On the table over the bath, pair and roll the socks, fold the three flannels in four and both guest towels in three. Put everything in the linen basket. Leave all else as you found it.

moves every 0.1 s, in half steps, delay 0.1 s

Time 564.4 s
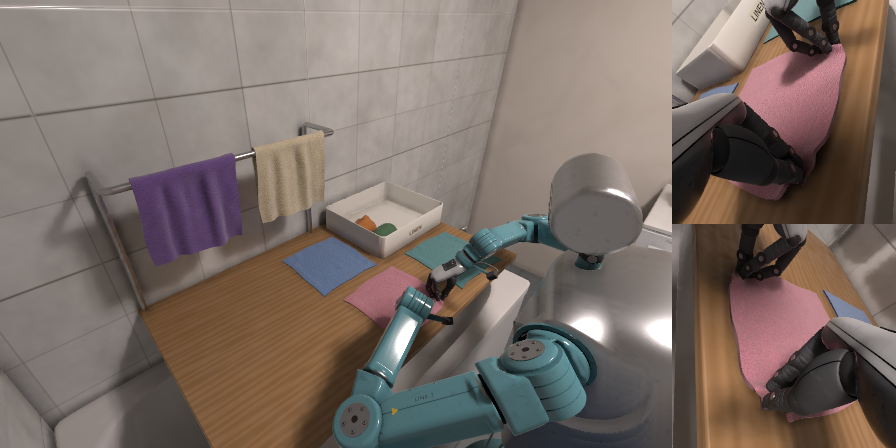C531 R579682445497600500400497501001t515536626i520550625m505554626e665644485 L547682414500600503499503400000t514460626i521452625m504450626e511650327

R500492503 L496492501499500499500
R498484504499500499500 L496484504497500497500
R496476504497500497500 L496476504497500497500
R494474505496500498500 L497474505499500496500
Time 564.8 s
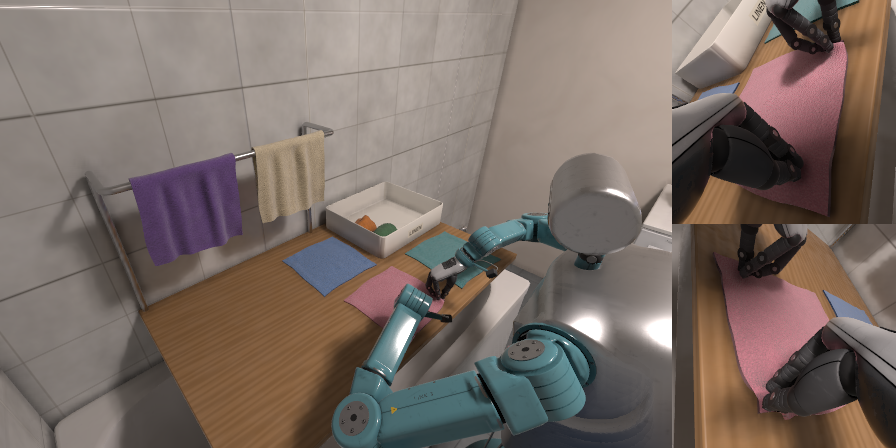C531 R579680445498600499400498501001t515535626i520549625m505553626e664642485 L546680415501600501499501400000t514458625i522452625m505452626e510649328

R494476505496500498500 L496476504499500496500
R496482504497500497500 L496482504497500497500t501499500i499498501m499498500
R497488503 L497488503
L500494503
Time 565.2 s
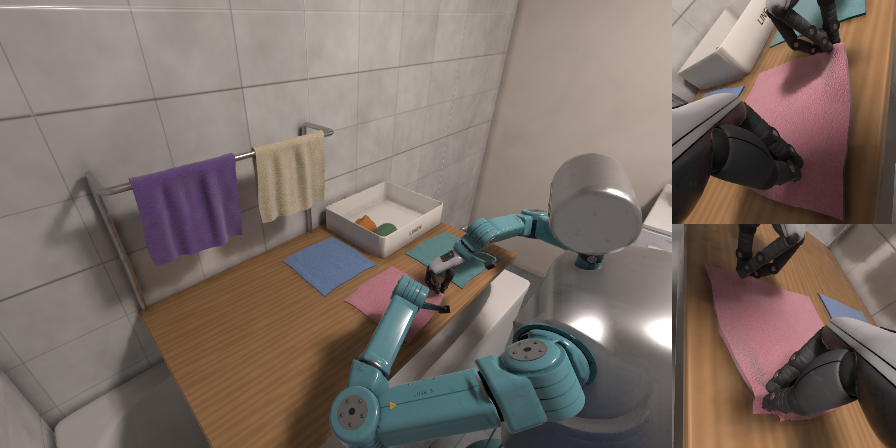C531 R578675446500600497400500501000t515535626i520549625m505552626e663640486 L545675416504600500499500400000t514459625i521451625m504451626e509647330

Lt502496499
L500500500t502496499
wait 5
Lt501497499
hold
hold
Li501500500
hold
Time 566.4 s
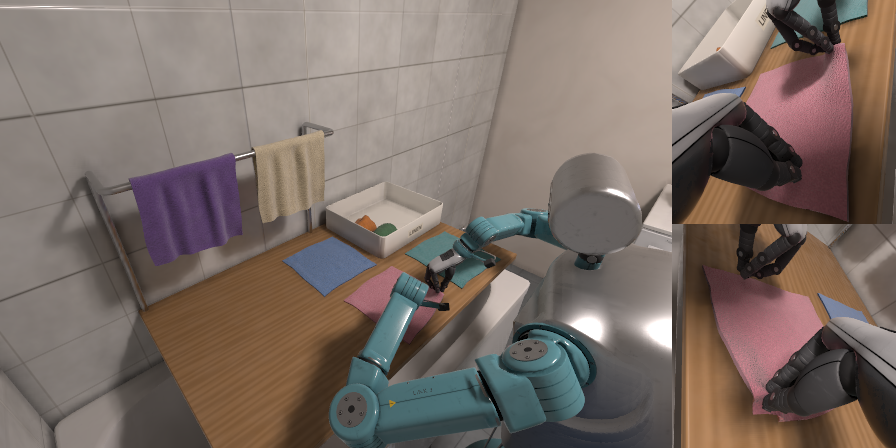C531 R578675446500600497400500501000t514535626i520549625m505551625e663640486 L545675416504600500499500400000t513459625i522450625m504450626e509647330

Lt501501500i501496501m500497500
L503502497t501513501i500484502m500489501
L507504496501500501500t501525500i501476502m500473501
L509504495t501525499i500472499m501478500
L509504495501500501500t501516498i499482497m501484498
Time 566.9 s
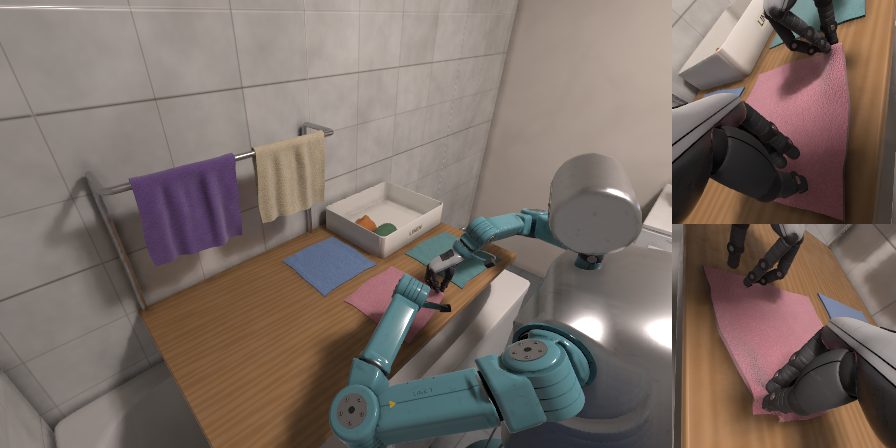C531 R578675446500600497400500501000t514535626i520549625m505551625e663640486 L546675415503600500499500400037t515480625i522429628m504427627e509647330

L509506495501500501500m500492499
L509506495503500503500t500502500
L507508496503500503500
L506510497503500503500
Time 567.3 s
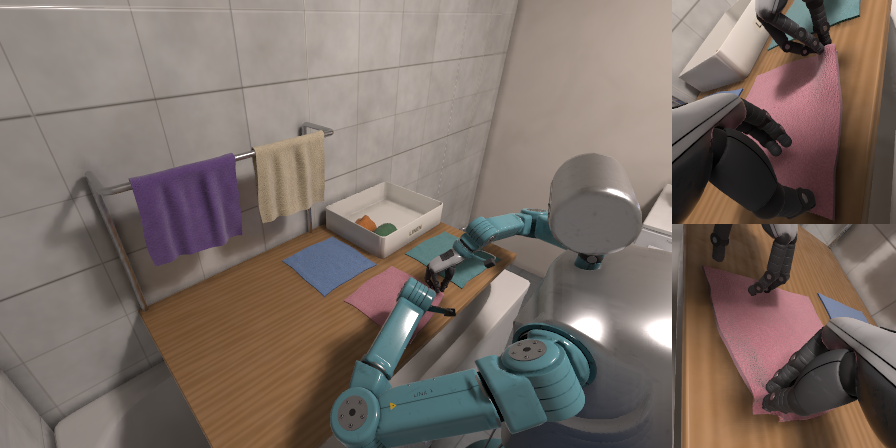C531 R578675446500600497400500501000t514535626i520549625m505551625e663640486 L548677414501600502499502400052t515487624i521420625m504420626e510648329

L503512497
L501512499
L500512500
L500512500
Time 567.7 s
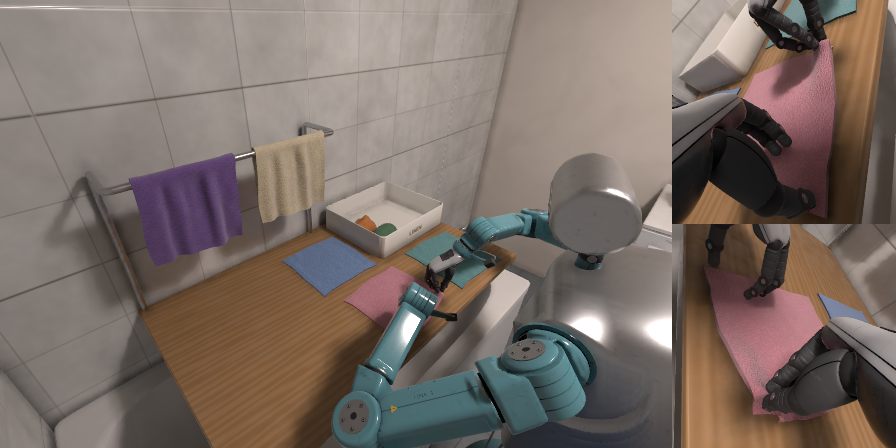C531 R578675446500600497400500501000t514535626i520549625m505551625e663640486 L548679414500600503499503400052t515487625i521420625m504420626e511650328

L500512500
L500512500
L500510500
L500508500
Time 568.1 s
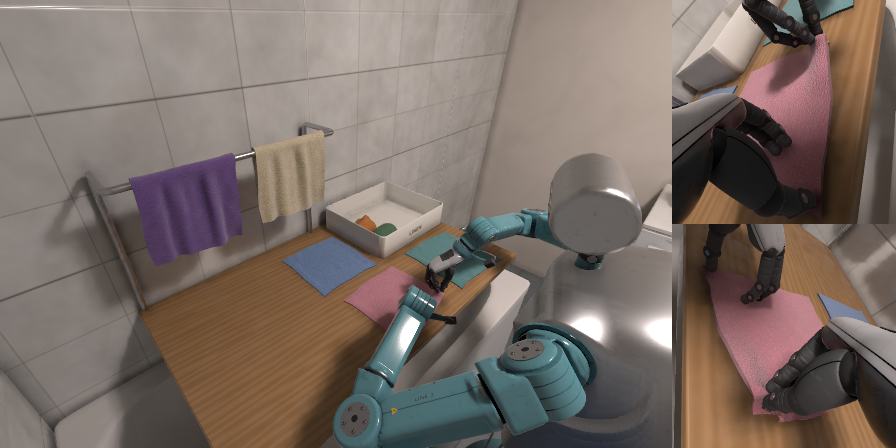C531 R578675446500600497400500501000t514535626i520549625m505551625e663640486 L548682414500600503499503400052t515487625i521420625m504420626e511651327

L500506500
hold
hold
L500502503t500495500i500503500m500504500
L500502506t500494500i500505500m500505500
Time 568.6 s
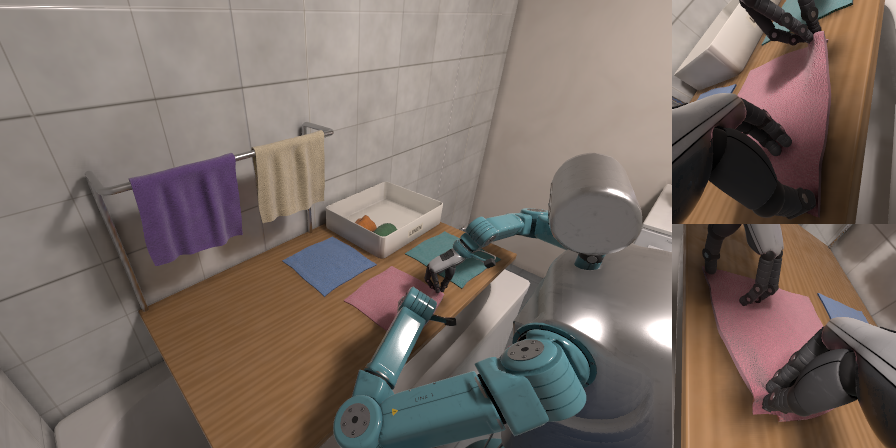C531 R578675446500600497400500501000t514535626i520549625m505551625e663640486 L548682414500600503499503400051t515486625i521421625m504420626e511651327

L500502506i500505500m500505500
L500502506t500495500i500505500m500506500
L500502506t500495500i500505500m500506500
L500502506i500505500m500506500
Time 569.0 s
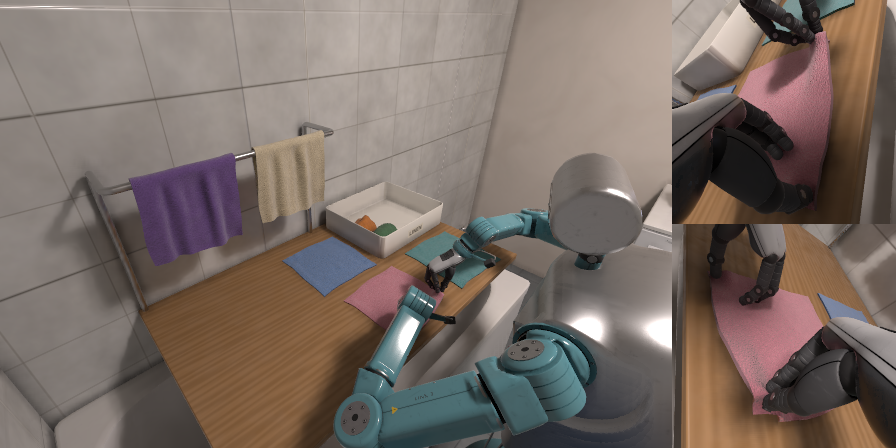C531 R578675446500600497400500501000t514535626i520549625m505551625e663640486 L548682415500600503499503400038t515481625i521427625m504427626e511651329

L500500506t500495500i500505500m500506500
L500500506t500495500i500505500m500506500
L500502506t500494500i500505500m500506500
L500502506t500494500i500506500m500506500
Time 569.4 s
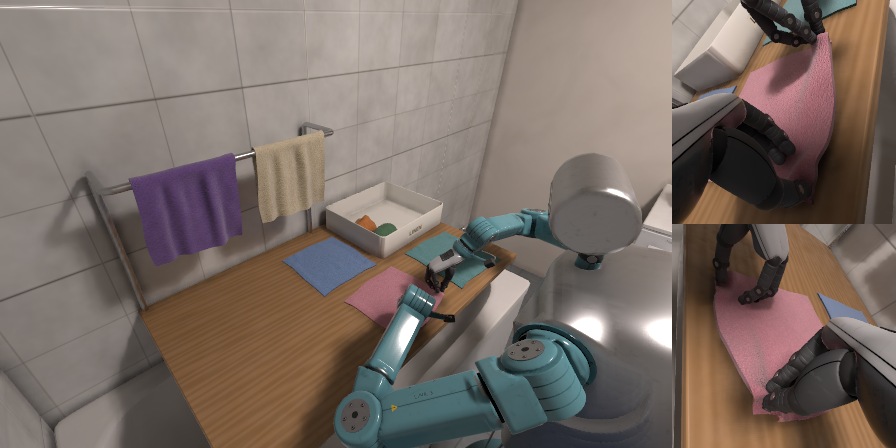C531 R578675446500600497400500501000t514535626i520549625m505551625e663640486 L548682417500600503499503400027t515476625i521433626m504434626e512652330

L500500506t501494500i500506500m500506500
L500500506t501494500i500506500m500506500
L500502506t500494500i500506500m500507500
L500502506t500494499i500506499m500507499
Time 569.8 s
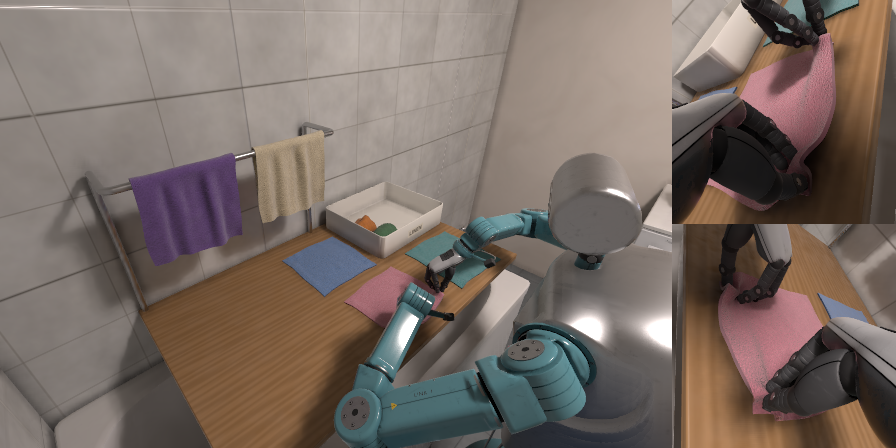C531 R578675446500600497400500501000t514535626i520549625m505551625e663640486 L548682418500600503499503400013t515469625i521440626m504441626e512652331

L500500506t500494499i500506499m500507499
L500500506t500494500i500506500m500507499
L500502506t500495500m500506500
L501502504t500493500i500506500m500506500
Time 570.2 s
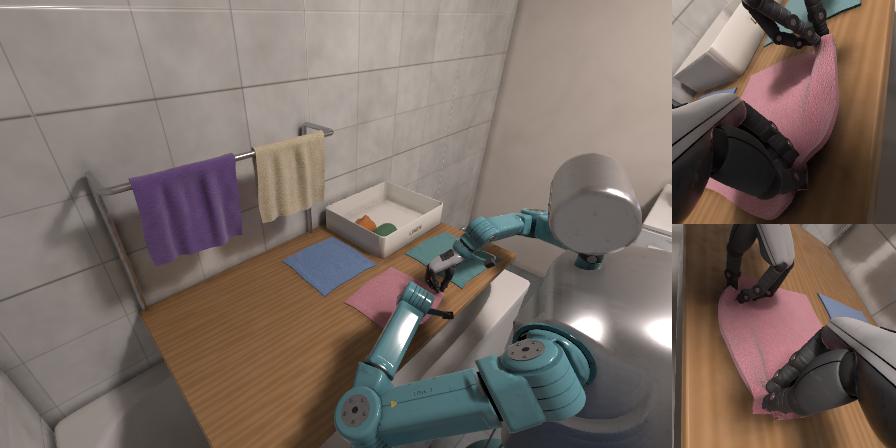C531 R578675446500600497400500501000t514535626i520549625m505551625e663640486 L548682419500600503499503400004t515466625i521446626m504449626e512652332

L501500504t500496499i500507498
Lt500493498i500505499
L500502500t501487497i499507498m501504498
Lt501483495i499509497m501505497
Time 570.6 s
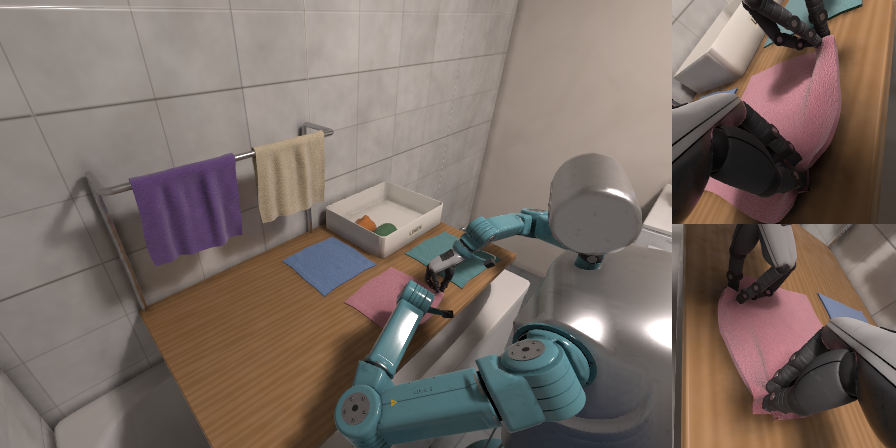C531 R578675446500600497400500501000t514535626i520549625m505551625e663640486 L548682419500600503499503400002t515466626i521448626m504451627e512652333

Lt501483495
Li499509497
hold
R499498501499500499500 L499494501
R497494503 L497486503499500499500
R494492505497500497500 L494478505496500496500
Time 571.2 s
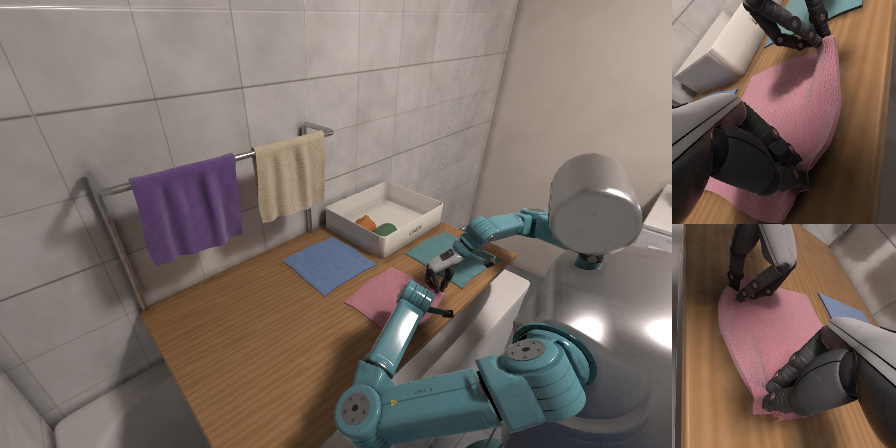C531 R577674447501600496400501501000t514535626i520549625m505551625e662640486 L548681420501600502499502400001t515466626i521448626m504451626e512651333

R493490507495500497500 L493470507496500496500
R488486511495500497500 L490466509495500494500e489474515
R485484513495500494500 L488468511493500493500
R484480515493500493500 L485470513492500491500
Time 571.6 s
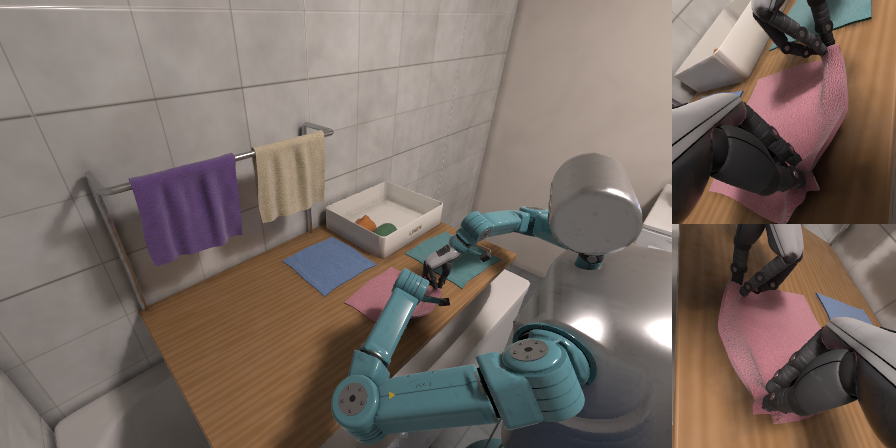C531 R575672449504600492400504500000t514535626i520549625m505551625e660638487 L546674421505600498499498400001t515466626i521449626m504451626e510647337

R482478516492500491500 L484472515491500490500
R479478519492500491500 L482472516491500490500
R478478520492500494500 L481476515491500492500
R476478521492500494500 L479478516491500492500
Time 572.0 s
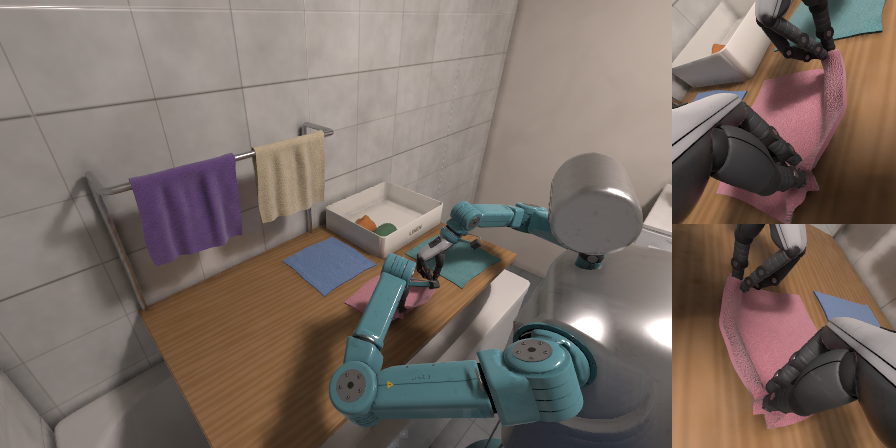C531 R571667452510599486401510500000t514535626i520549625m505551625e655635487 L543668424512599491499491400001t515466626i521449626m504451626e509643341

R476480521493500493500 L479480519492500491500
R476484521492500491500 L479484519491500490500
R475486523492500491500 L478488517489500491500
R473492524492500491500 L476492519489500491500
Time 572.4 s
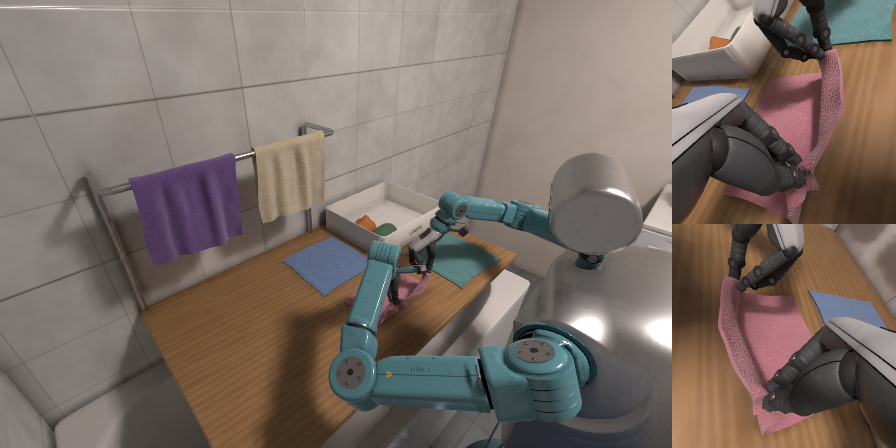C531 R566663457516597480401517499000t514535626i520549625m505551625e649633487 L539665428519597484498484401001t515466626i521449626m504451626e509640347

R472496525492500491500 L476496521491500490500
R472502525491502492500 L476502521491500490500
R473506524491502492500 L476504521492500491500
R475510525492500491500 L476508519491500492500
